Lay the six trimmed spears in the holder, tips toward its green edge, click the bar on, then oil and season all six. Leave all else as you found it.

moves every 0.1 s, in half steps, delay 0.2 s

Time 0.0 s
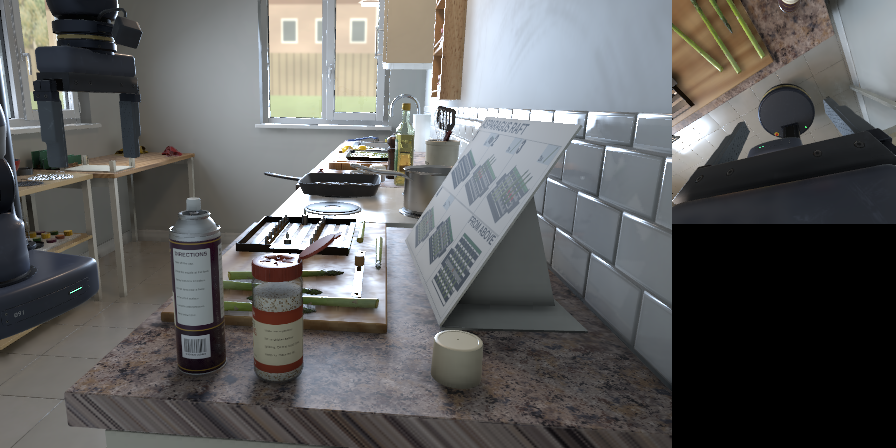C513 R425521407500600501469501405110e355448452

hold
B505501505
B517503519
B533506536
R506502500 B544509547
B549511553
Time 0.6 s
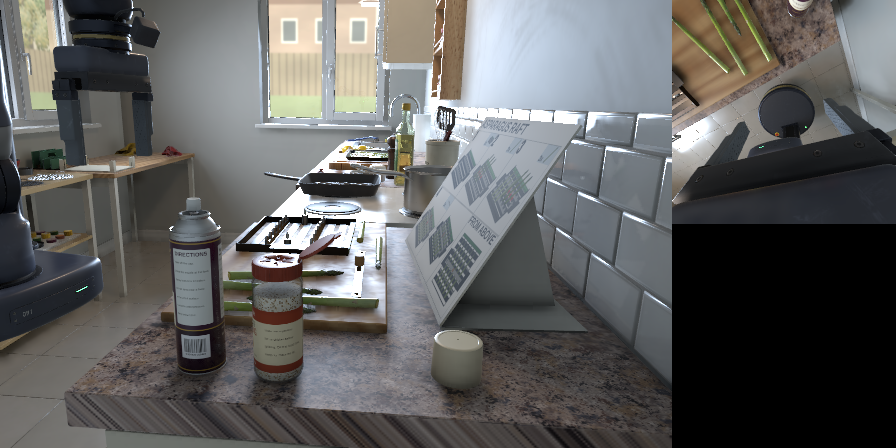C513 R432520410500600501473501404110e359448453

B546511551
B538508543
B525505527
B510502511
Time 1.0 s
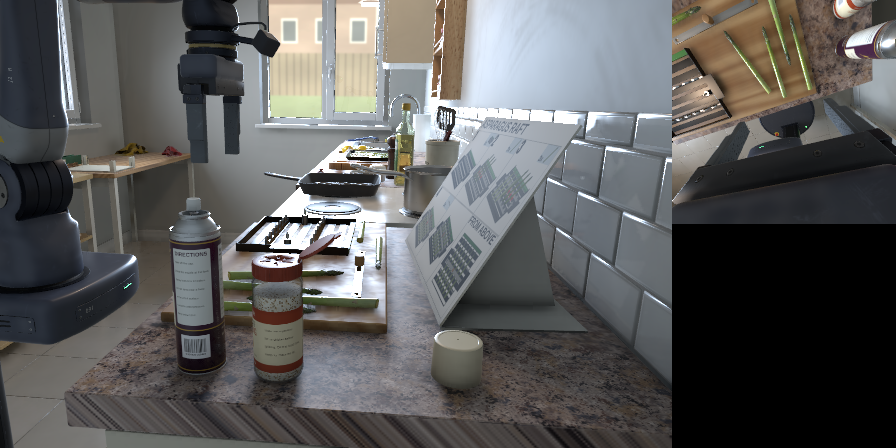C513 R461521426499600501488501401110e381448456

hold
hold
hold
hold
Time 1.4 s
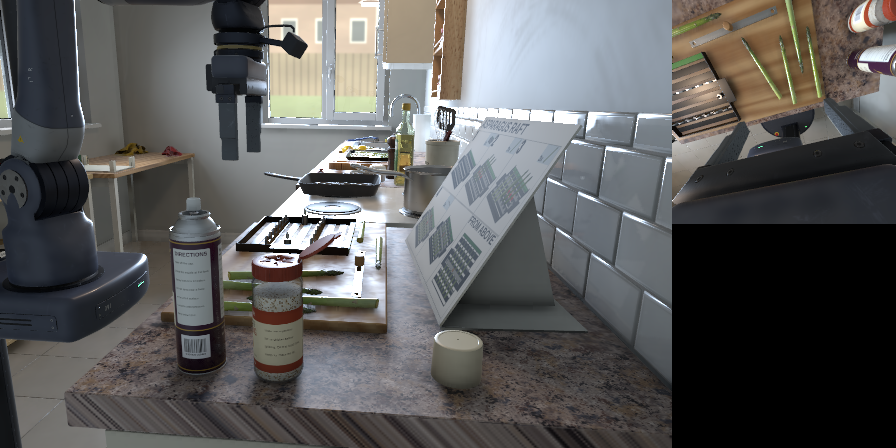C513 R466521429500600501491501400110e388448458

hold
hold
R515516490500500500460
R534536479498502499460
R560562464498502499460
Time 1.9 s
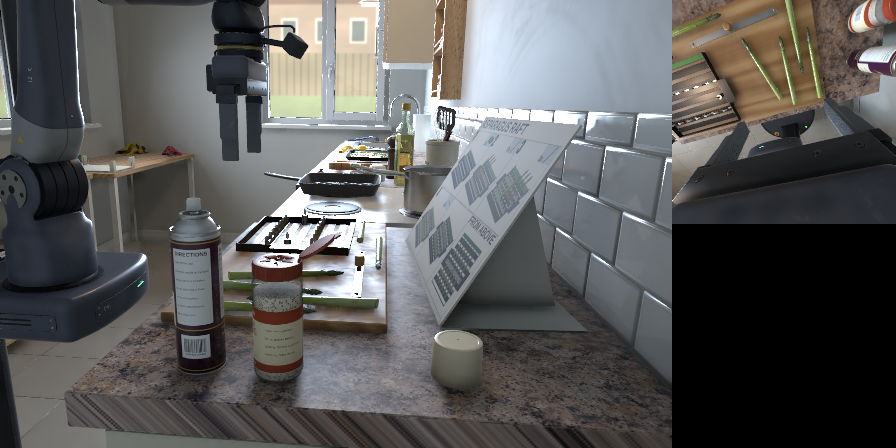C513 R466521429500600501491501400110e388448458

R576578455500500500460
R584588450500500500460
R586590452498502499460
R579582455499502497460
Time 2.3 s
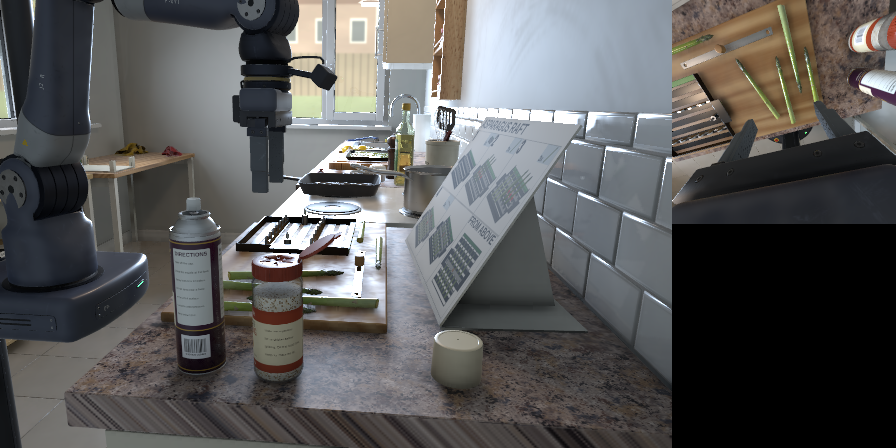C513 R478533422499600500490500400080e403453452

R566568461499500497460
R545548471
R529530483
R511512493
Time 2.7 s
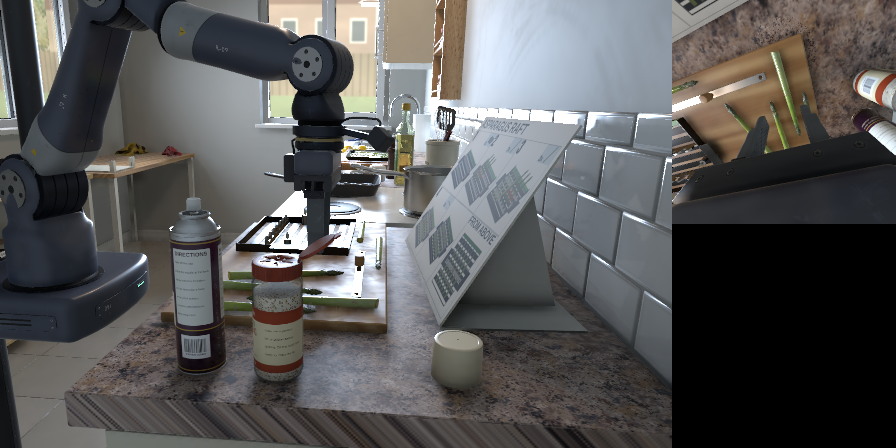C513 R495551413499600500489500401044e422464443

R501502498
hold
hold
hold
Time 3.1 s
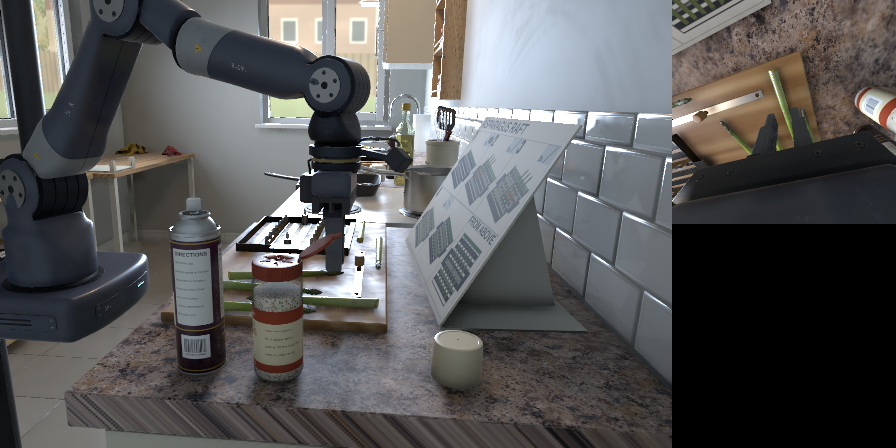C513 R499556411500600500489500401022e426468441

hold
hold
R497498501
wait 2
R497514501
R497532501
R497546501
R496552502
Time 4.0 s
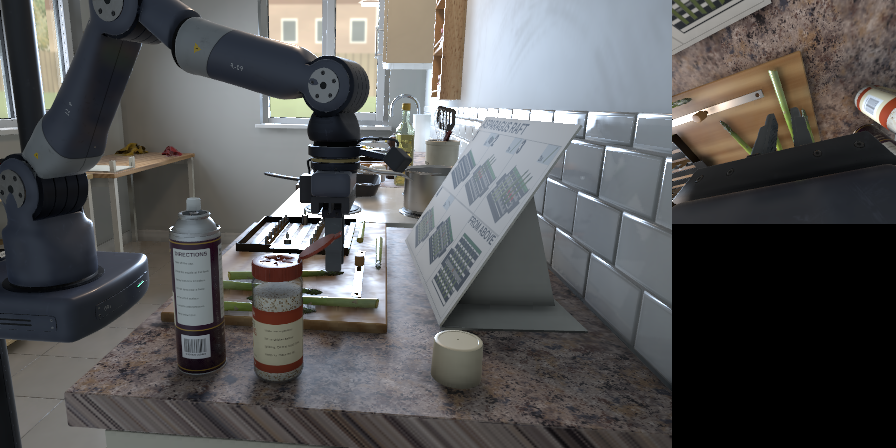C513 R499557411500600500489500401022e426468441

R497542501
R497526501
R497516501
R497512501
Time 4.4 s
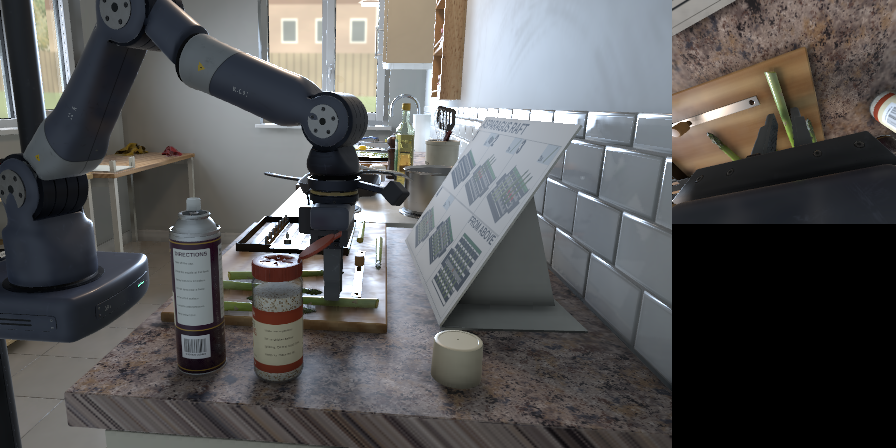C513 R499567411500600500489500401022e429471440

hold
R498500499
hold
hold
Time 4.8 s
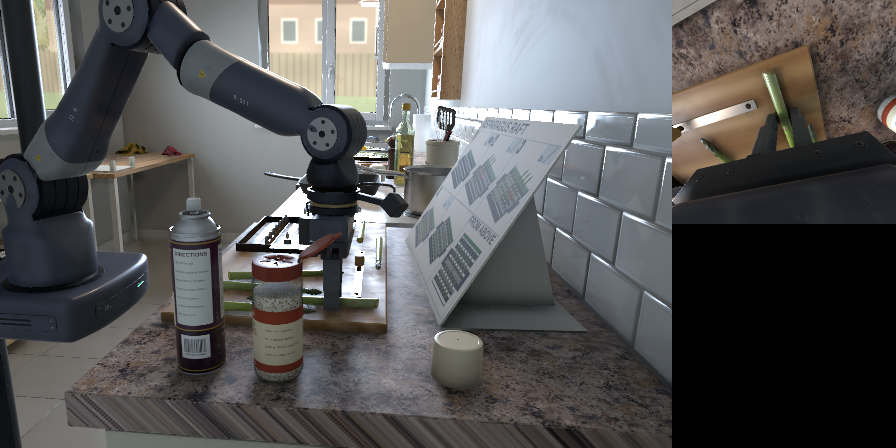C513 R499570411500600500489500401022e429472440

R500500500500500500488
hold
hold
hold
R498494499
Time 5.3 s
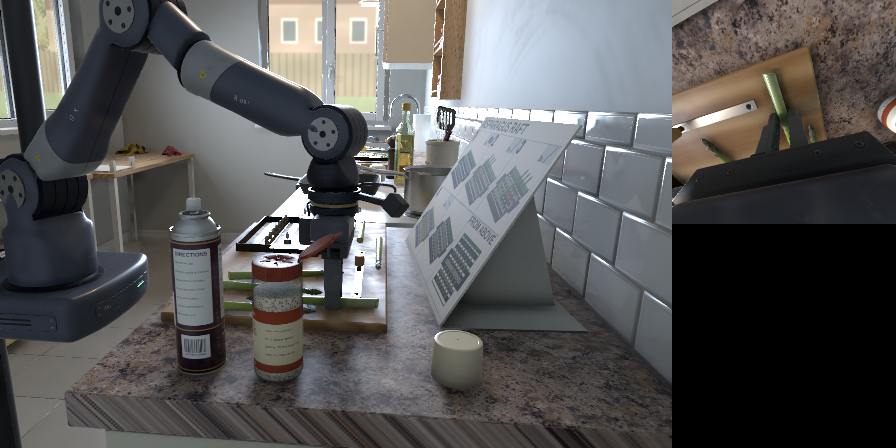C513 R499570411500600500489500401013e430472440

R498474499500500500497
R496450502500498500500
R494440517500486500500
R490442539500468500500
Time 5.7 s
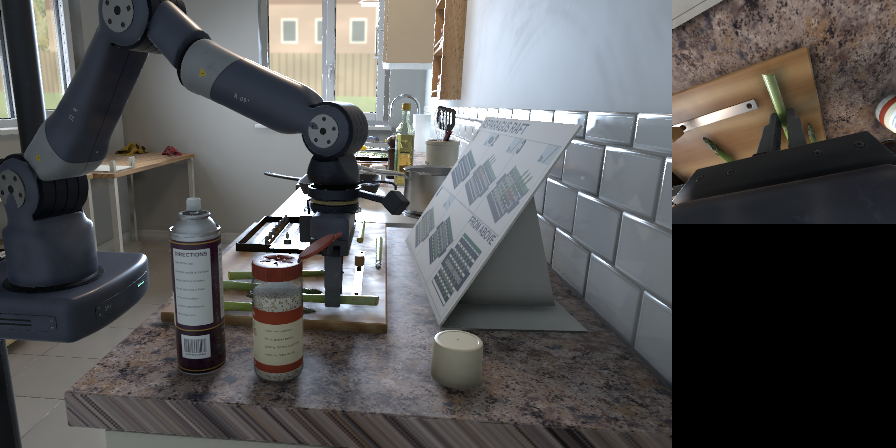C513 R499568411500600500489500401012e429471440

R485464571500444500500
R480488598500422500500
R476498616500406500500
R472498626500396500500
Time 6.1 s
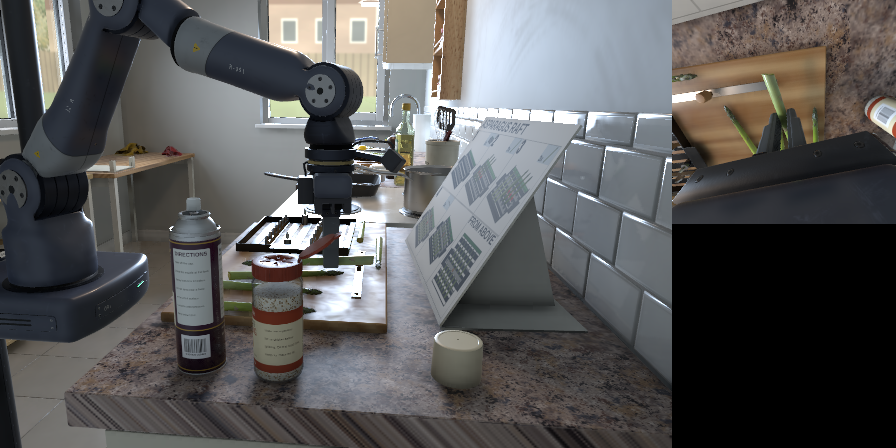C513 R497557420500600500514500401012e423465446

R471498628499394502500
R473498629499394502500
R474498627502396501500
R472498626502396501500
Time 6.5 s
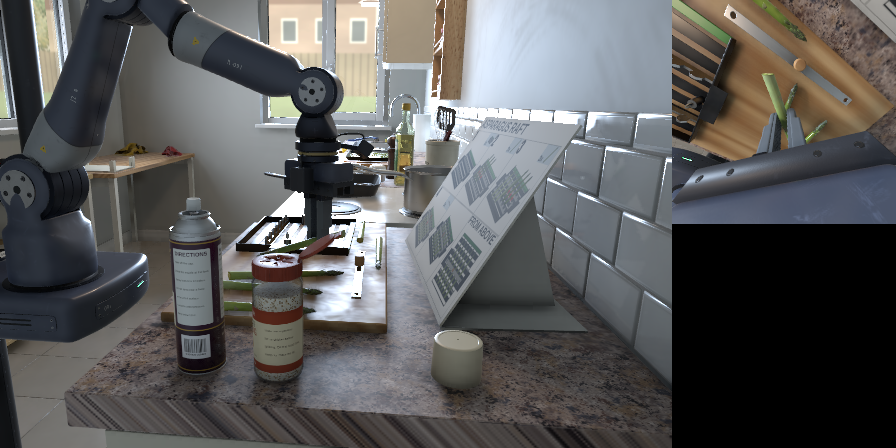C513 R492557446500600499579500438012e417459458

R473498629502394501500
R474498627500394500500
R474498627500394500500
R473498629502396501500
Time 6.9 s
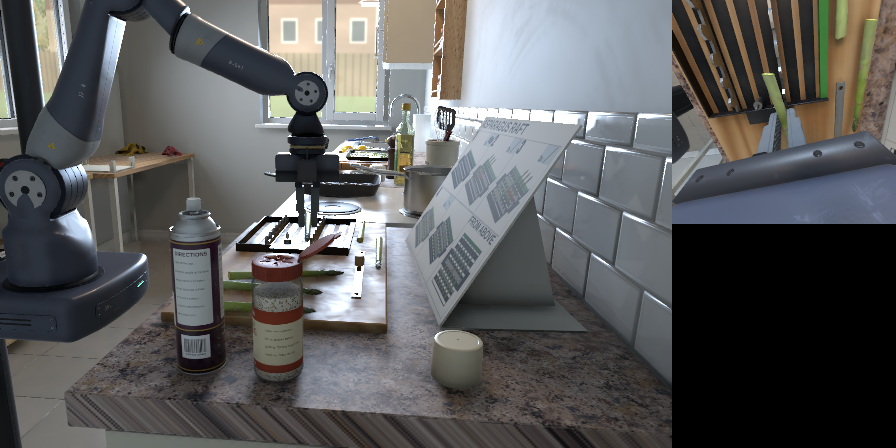C513 R485557475500600500599500514012e412456468

R476498621502402501500
R477500610500408500500
R482500592500422500500
R486498573502440501500
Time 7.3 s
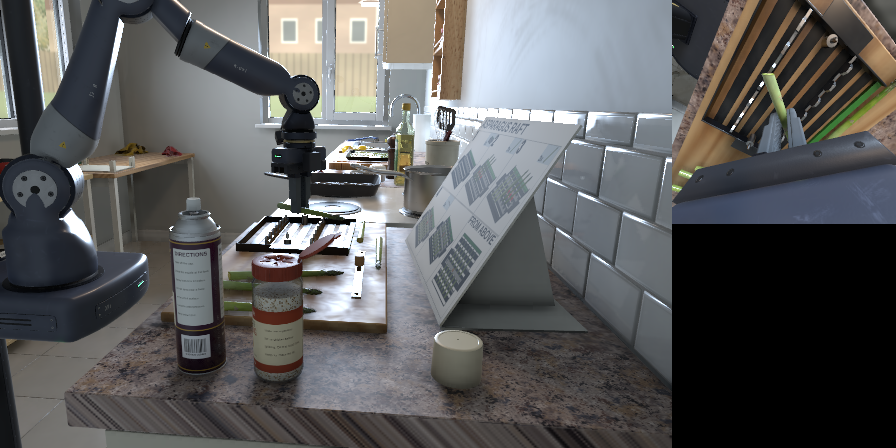C513 R480556503500600499559500581012e410456478

R489498549502458501500
R493498531502474501500
R496498514502486501500
hold
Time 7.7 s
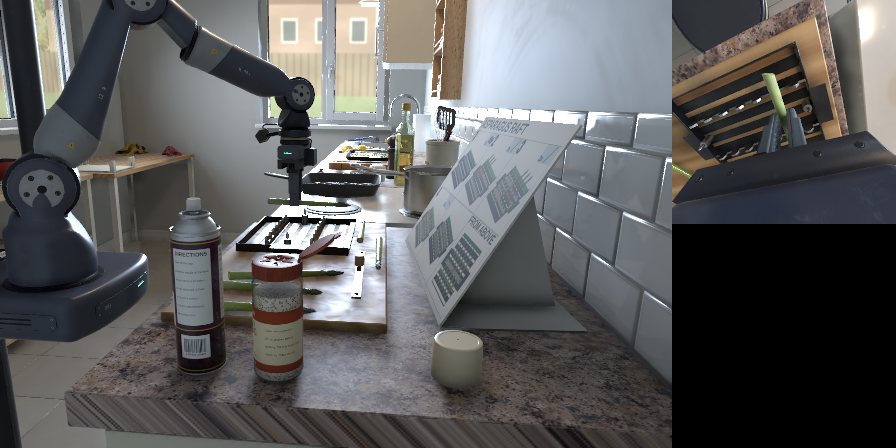C513 R476556520500600499515501599012e410457485

hold
R499498497501502498500
hold
R497510498
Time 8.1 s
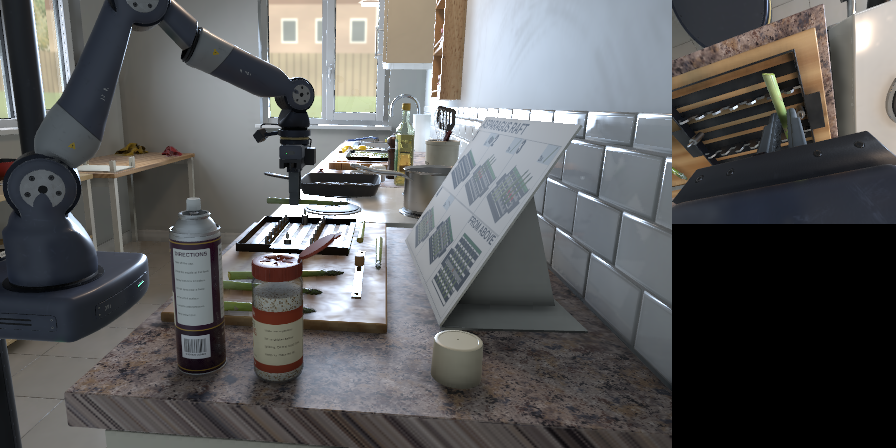C513 R476556522499600500509500600012e410458486

R492534498
R490546497
R495542497
R497528498
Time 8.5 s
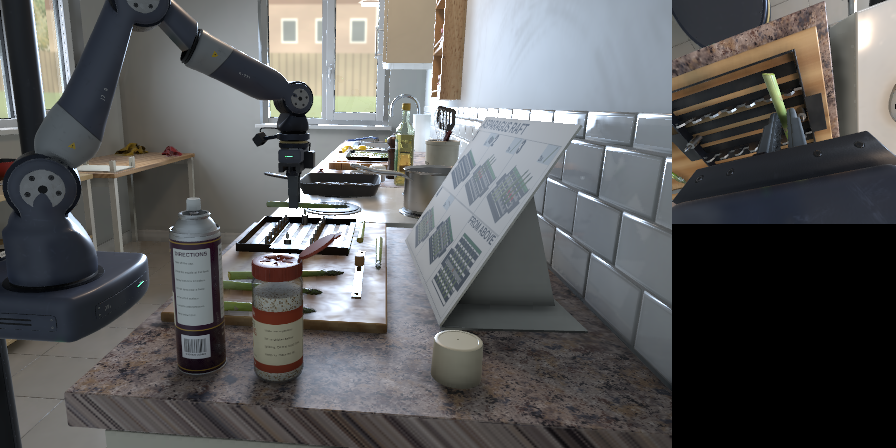C513 R475560521500600500509500600012e411458486

hold
R499500497
hold
hold
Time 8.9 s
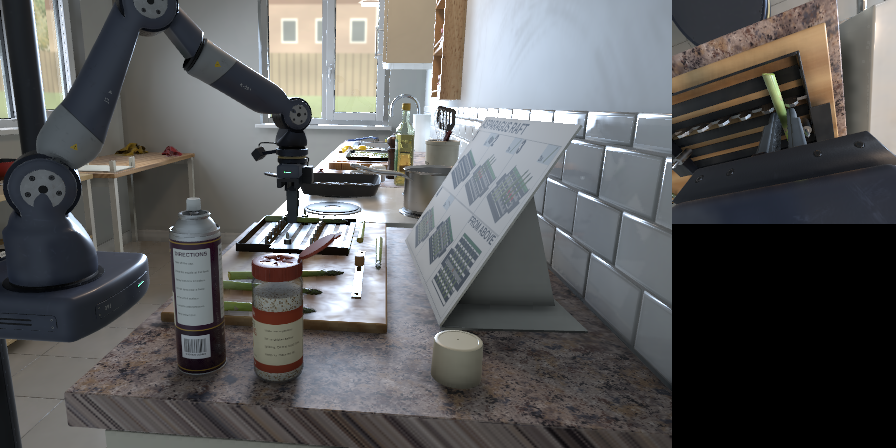C513 R475566521500600500509500600012e413460487

R498498499
R498498499500500500510
hold
hold
hold
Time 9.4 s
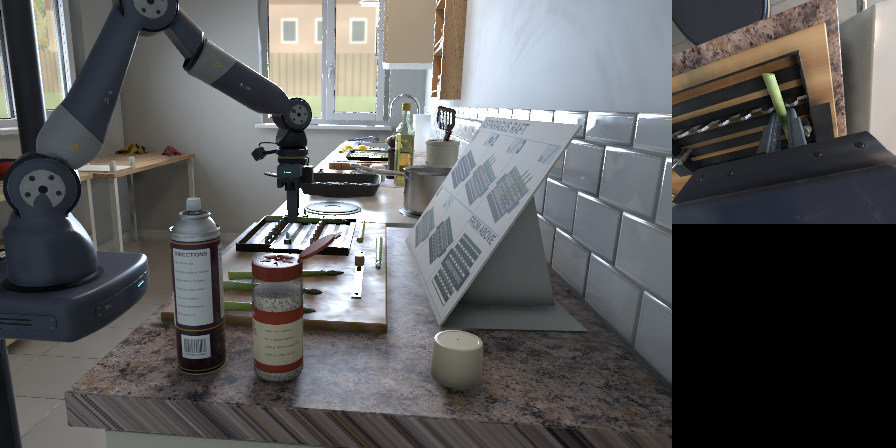C513 R475566521500600500509500600016e413460487

R499496497
R499476497500502500500
R502456497500506500500
R515452490501520498500
R534462483500540500500
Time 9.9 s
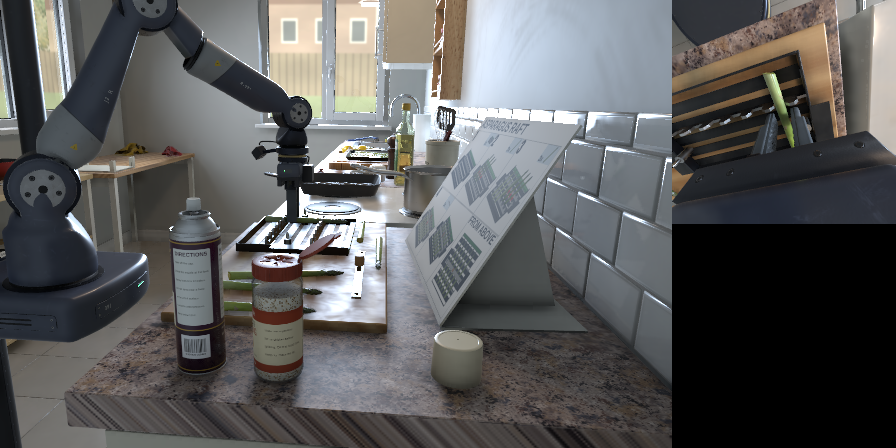C513 R475564521500600500510500599022e413459487

R555478475500564500500
R570494470500584500500
R578500463500594500500
R581500463501596498500
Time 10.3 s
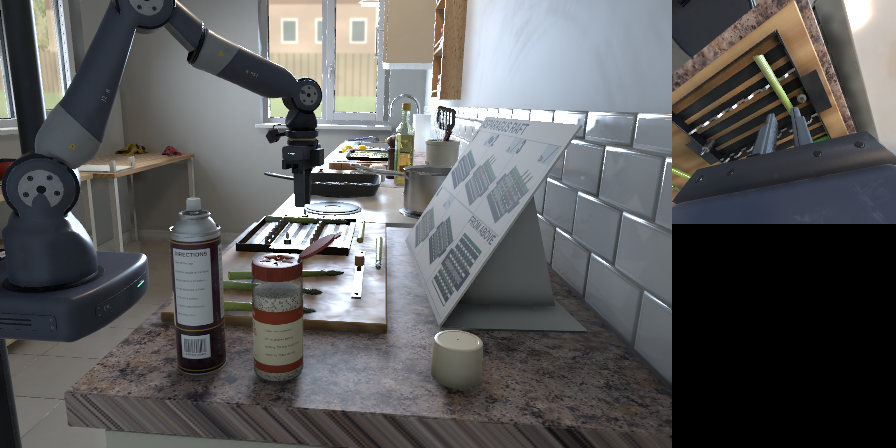C513 R482556518500600500539500592022e414459485

R577500465501594498500
R574500468501592498500
R563500473501576498500
R550500476501560498500
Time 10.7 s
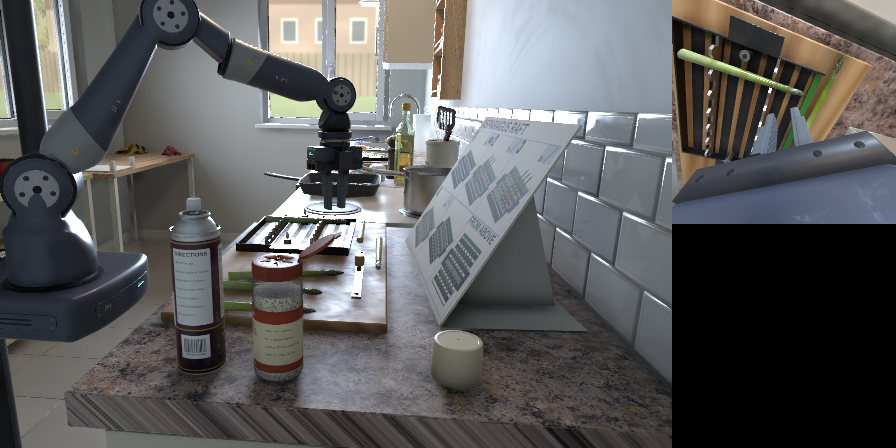C513 R500557511500600500590500543022e426467484

R534500483500542500500
R521498489500528500500
R508498495
R499498497
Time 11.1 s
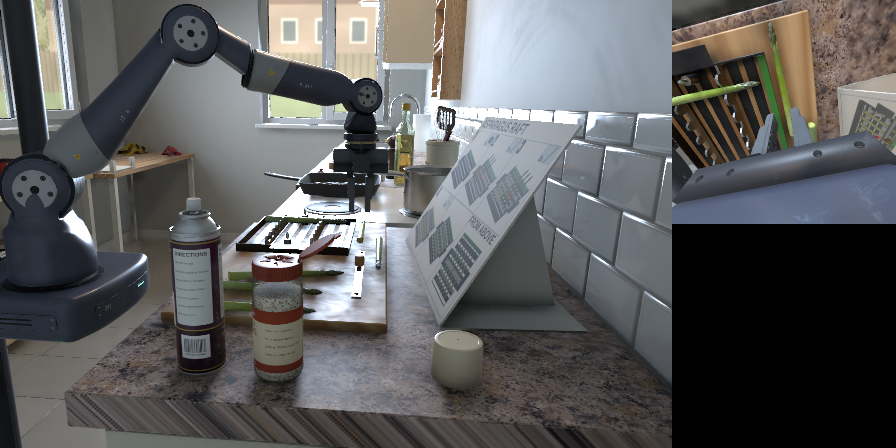C513 R512557506500600500600500497022e434474483

R497498498500500500500
hold
R499500502
R499504521
R500508542
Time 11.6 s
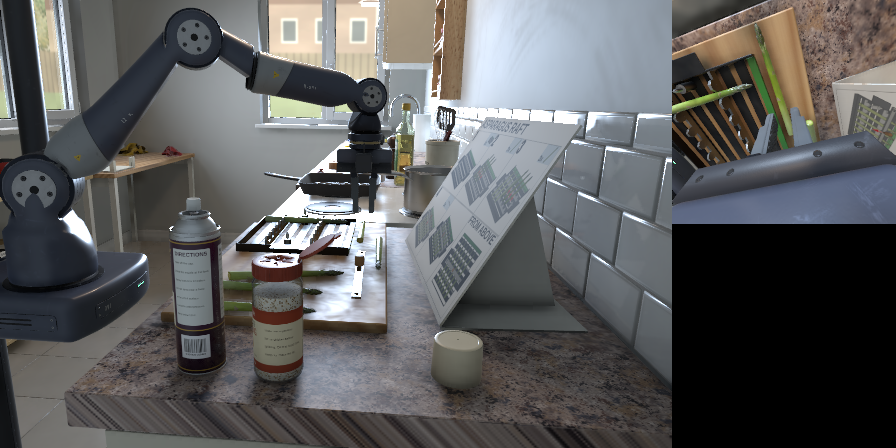C513 R513557506500600500600500491022e435475483

R503512565
R503514577
R502516581
R502518574
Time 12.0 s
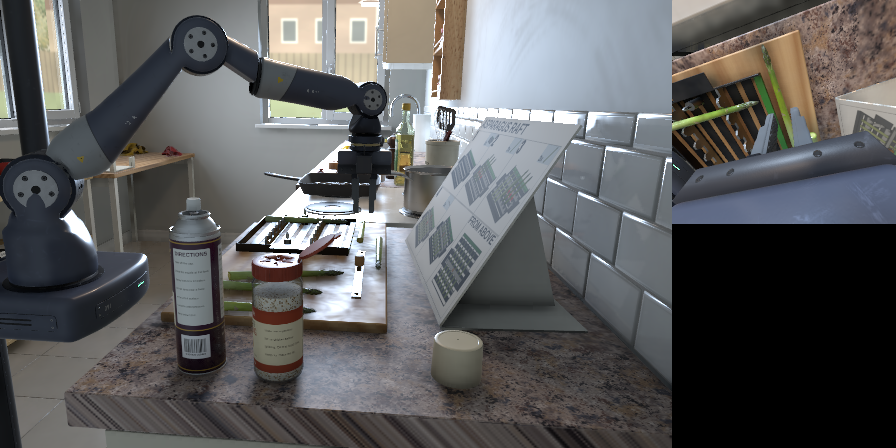C513 R514559515500600500600500491022e437478487

R502530550501498498500
R499538525
R499532506
R497522501
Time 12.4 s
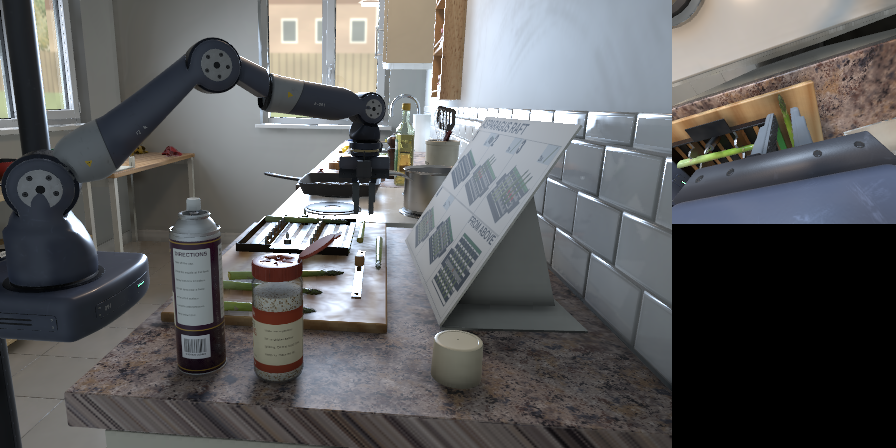C513 R514565530500600499600500492022e440485496

R498508499
hold
hold
hold
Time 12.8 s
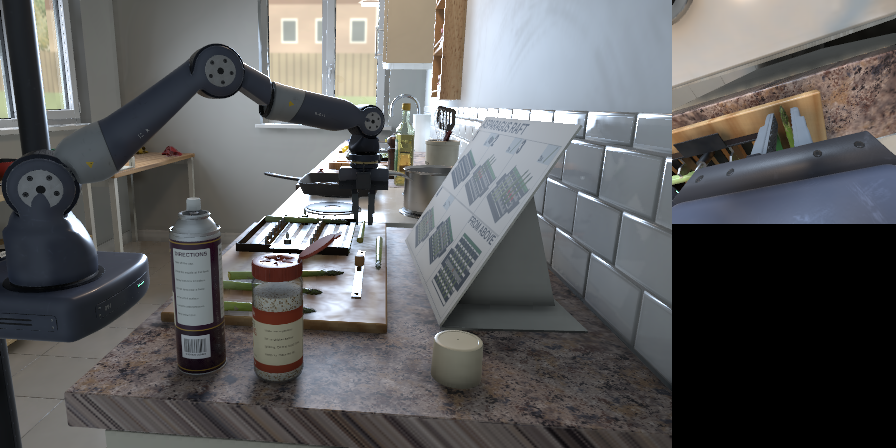C513 R514570531500600500600500492022e441487497

hold
R498498496
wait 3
R498496499500500500486
hold
hold
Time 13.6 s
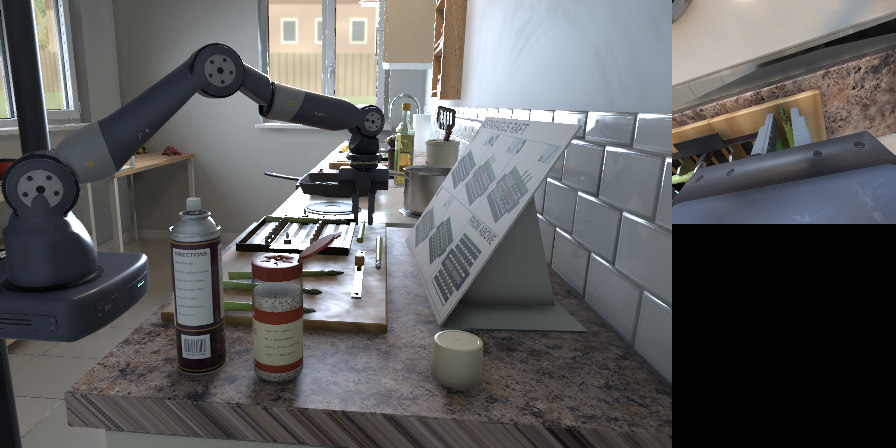C513 R514570531500600500600500492022e441487496

hold
hold
hold
R498486496
R498464496
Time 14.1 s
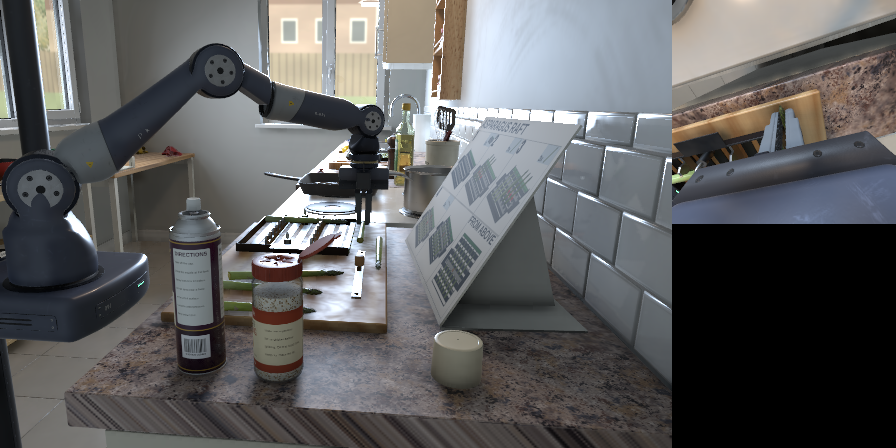C513 R514570531500600500600500492008e441487496

R496446495500508500500
R490438489500522500500
R483452478500544500500
R474474466501572498500
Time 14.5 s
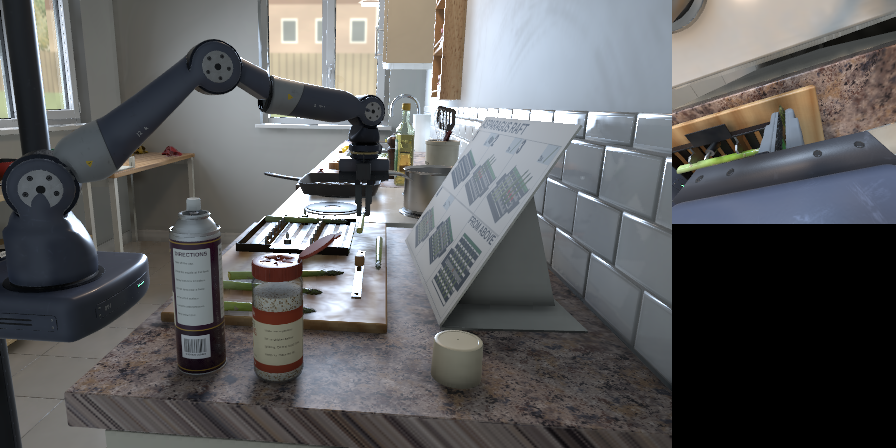C513 R514563531500600500599500490008e439485496

R468492457501590498500
R464498455502596501500
R464498455502598501500
R466498456500598500500
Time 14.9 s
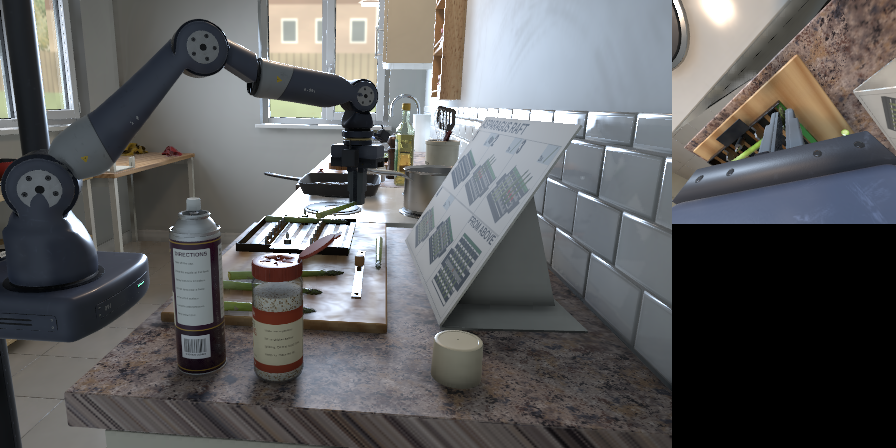C513 R509557524501600500583499444008e434476491

R468498460500590500500
R472498464500578500500
R478498470500560500500
R485498479500540500500
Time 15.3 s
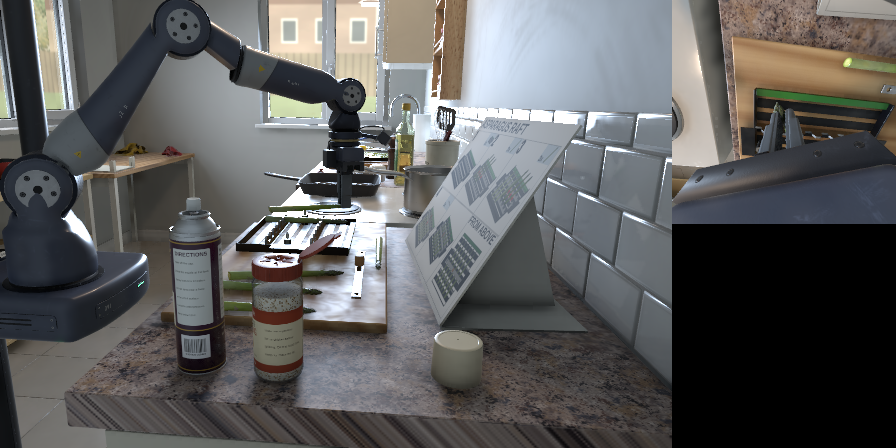C513 R502557515500600500524500403008e428469486

R490498489500522500500
R495498497500508500500
hold
hold
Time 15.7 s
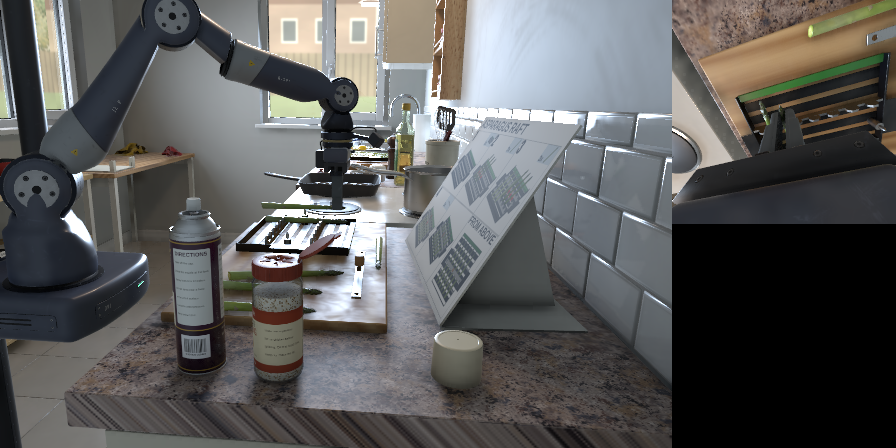C513 R499557511500600500491500400008e425466484

R499520497
R499542497
R500546500
R498536499
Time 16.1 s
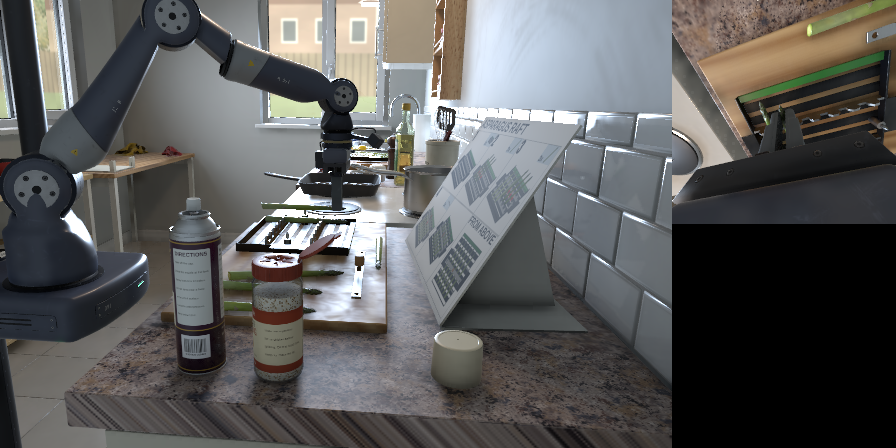C513 R499558511500600500490500400008e426467484

R498518499
hold
hold
hold
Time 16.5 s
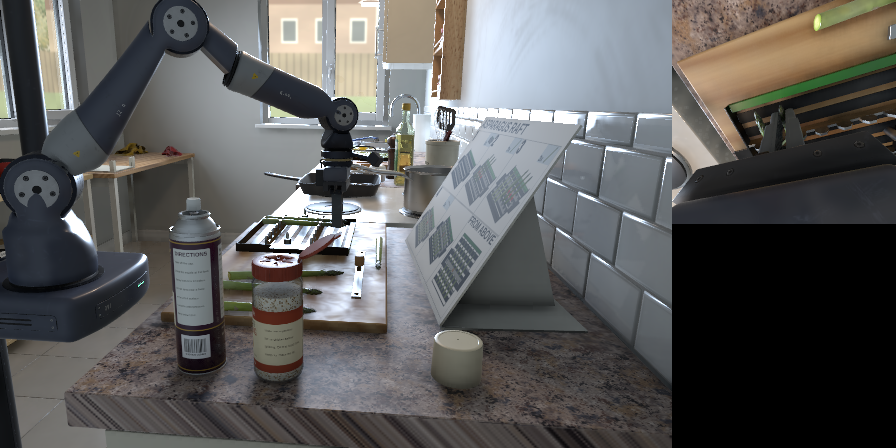C513 R499566511500600500490500400008e428469485

hold
R497500498
hold
hold
R499500497500502500514
hold
R498500499
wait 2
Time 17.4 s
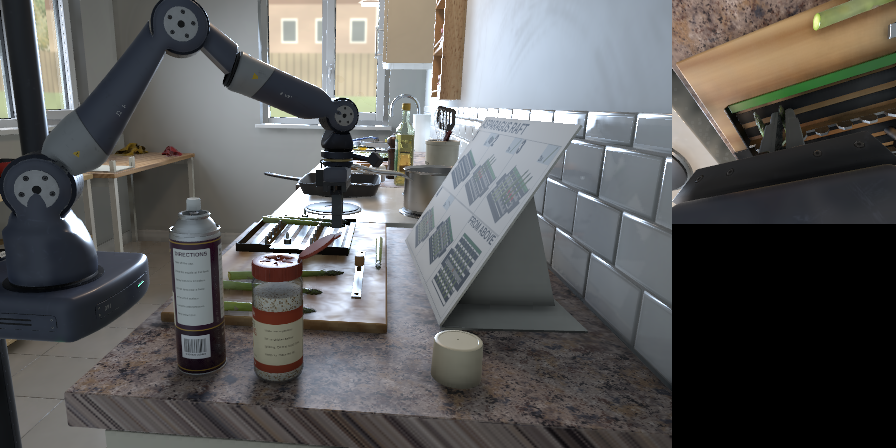C513 R499567511500600500489500401008e428469485

hold
R499494497
R499476497
R499458495501504498500
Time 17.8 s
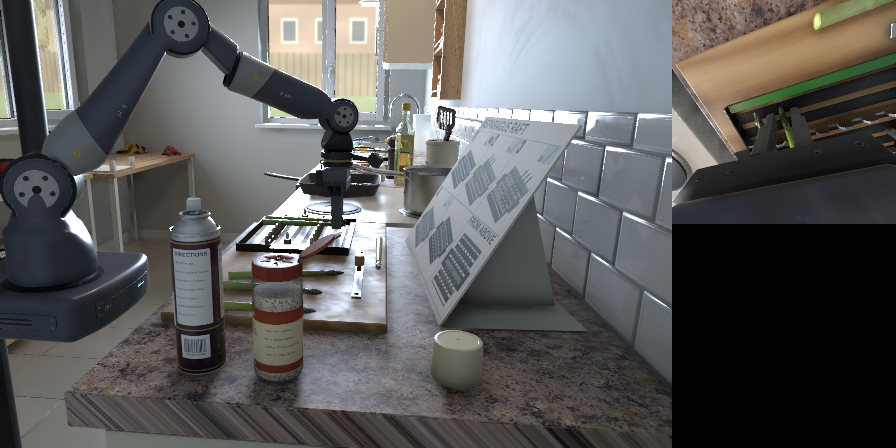C513 R499567511500600500489499401022e428469485

R506452483501520498500
R515458467500540500500
R528476449502564501500
R537492436502582501500
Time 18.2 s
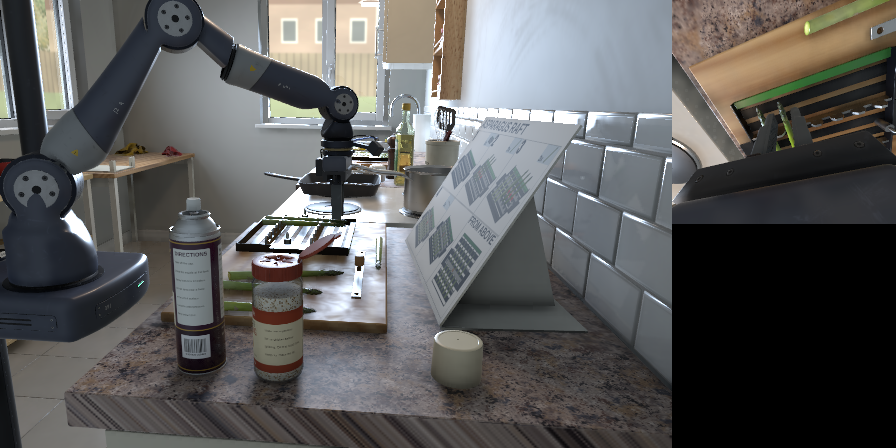C513 R500560509501600500483500401022e426467484

R541500424500594500500
R541500424501596498500
R539502425501594498500
R537500431500588500500
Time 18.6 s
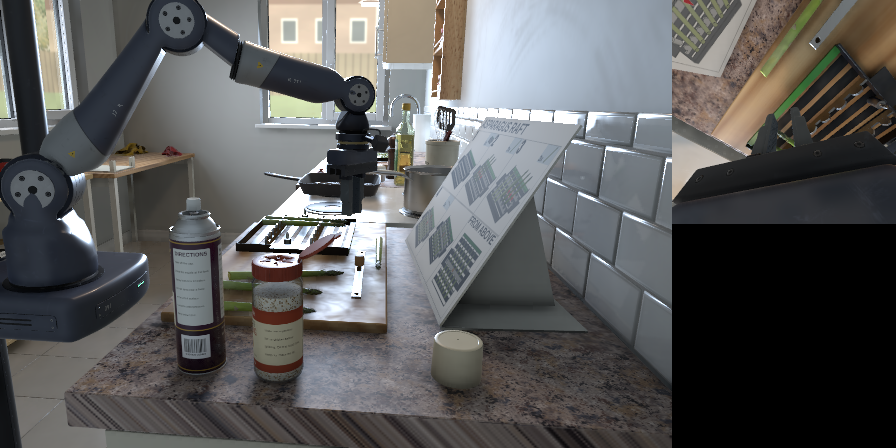C513 R508557496500600500431500427022e431469478

R531500442500576500500
R525500452499562497500
R515498467499542497500
R510498480500526500500
